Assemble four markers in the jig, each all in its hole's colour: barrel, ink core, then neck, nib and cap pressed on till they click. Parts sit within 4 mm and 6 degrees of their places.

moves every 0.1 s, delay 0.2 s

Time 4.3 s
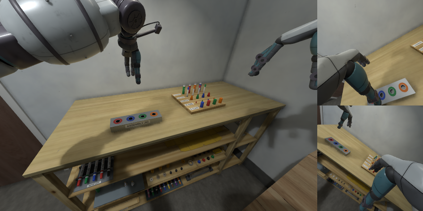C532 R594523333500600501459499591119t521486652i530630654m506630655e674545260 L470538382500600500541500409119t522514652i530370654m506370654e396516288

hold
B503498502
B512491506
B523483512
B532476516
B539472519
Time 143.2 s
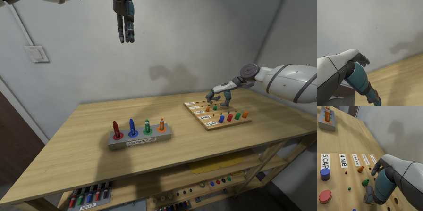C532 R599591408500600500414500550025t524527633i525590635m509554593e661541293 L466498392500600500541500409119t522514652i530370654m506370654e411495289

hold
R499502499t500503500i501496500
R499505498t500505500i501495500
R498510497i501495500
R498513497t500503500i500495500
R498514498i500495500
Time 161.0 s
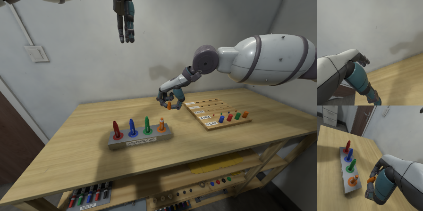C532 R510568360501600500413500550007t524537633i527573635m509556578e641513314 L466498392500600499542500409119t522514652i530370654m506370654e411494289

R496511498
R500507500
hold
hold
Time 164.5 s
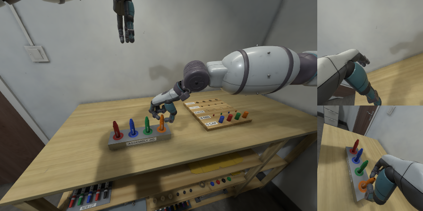C532 R504579354500600500413500550017t524530634i526579635m509555580e639515316 L466498392500600500541500409119t522514652i530370654m506370654e411495289

Rt500503500m500500507
Rm500499506
R500499500t500502500i500498500m500499505
R500491500t500505500i500495500
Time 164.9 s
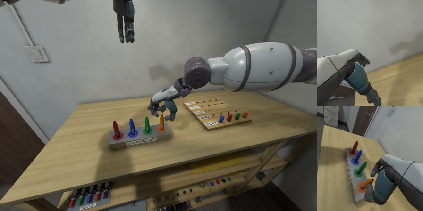C532 R504578354500600500413500550016t524532634i526583635m509555589e639514316 L466498392500600500541500409119t522514652i530370654m506370654e411495289

R500483500i501495500
R500483500i500495500
R500489500t500502500i500495500
R500494500t500502500i500495500
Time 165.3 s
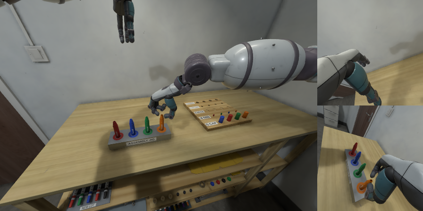C532 R504573354500600500413500550009t524537634i526578635m509554593e639513315 L466498392500600500541500409119t522514652i530370654m506370654e411495289

Rt500502500i501495500
Rt500504500i501495500
Rt500504500i501495500
R500501500t500505500i500495500
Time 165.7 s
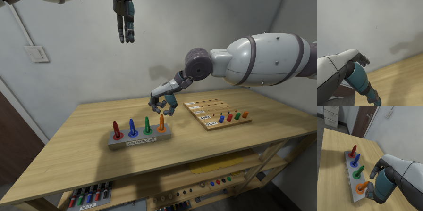C532 R504571354500600500413500550003t524539634i527572636m509554593e639512315 L466498392500600500541500409119t522514652i530370654m506370654e411495289

R500503500t500505500i500496500
R500506500t500505500
R500508500t500505500
R500508500t500505499
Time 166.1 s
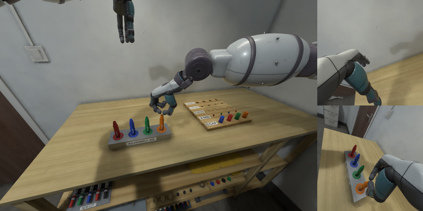C532 R504572354500600500413500550000t524545634i528566636m509554593e639512315 L466498392500600500541500409119t522514652i530370654m506370654e411495289

R500509500t500501499i500499499
R501511500t501502498i501496498m500500499
R501513500t501504498i501494498m500499496
R501513500t501506498i501494498
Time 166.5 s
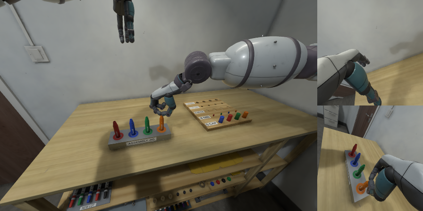C532 R504574354500600500413499550000t524548632i528565634m509554593e639513316 L466498392500600500541500409119t522514652i530370654m506370654e411495289

R501514500m500500496
Rm500500496
Rm500500496
Rm500500496
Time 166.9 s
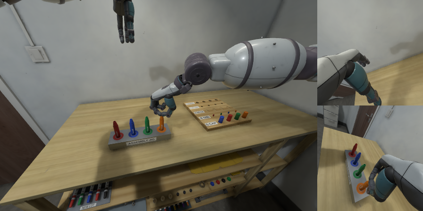C532 R504574354499600500413499550000t524548631i528564633m509554587e639513316 L466498392500600500541500409119t522514652i530370654m506370654e411495290

Rm500500496
R501510501
R501499501t501501500i500501501m500500501e501502500
R503487502t501491503i498512502m500500503e502500498
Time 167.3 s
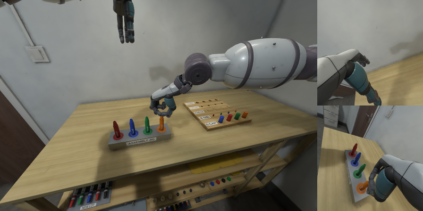C532 R504574354499600500413499550000t523548631i528564633m509554582e639513316 L466498392500600500541500409119t522514652i530370654m506370654e411495290

R511479505t500485502i497519502m500500508e508501492
R521477508501500500500i498516501m500501508e515508487
R535487512t500492500m500501507
R545499517501500500500
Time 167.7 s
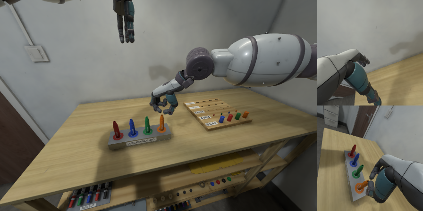C532 R508568355500600500413500550008t524538634i526579635m509553588e643514312 L466498392500600499541500409119t522514652i530370654m506370654e411494289

R550507520502499499500
R550509520503499499500
R550509519504499499500
R550508518504499498500
